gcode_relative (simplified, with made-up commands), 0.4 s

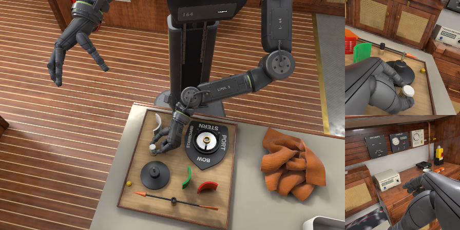R 483 -347 412, 74 22 -63, 35 -93 10, 81, tips 13 -10 103, 18 89 104, 3 90 105, -11 90 102, -24 88 86. L 496 -220 45, 15 -83 -54, -98 -18 0, 8, tips 13 -24 104, 13 -54 105, 6 -37 57, -8 -34 51, -17 -33 46. Base. Camera 878 -192 842, -53 5 -85, 11 99 -1

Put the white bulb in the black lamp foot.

T2 G91 G1 X-0.5 Y9.9 Z30.4 A-0.4 B0.1 C-2.0 S0.0
T2 M100 (thumb) 0.0 1.6 0.0
T2 M100 (index) -0.5 -1.9 1.0
T2 M100 (middle) 0.1 -0.1 -1.4
T2 M100 (ring) 0.1 0.1 -1.1
T2 M100 (little) -0.2 -1.1 -2.2
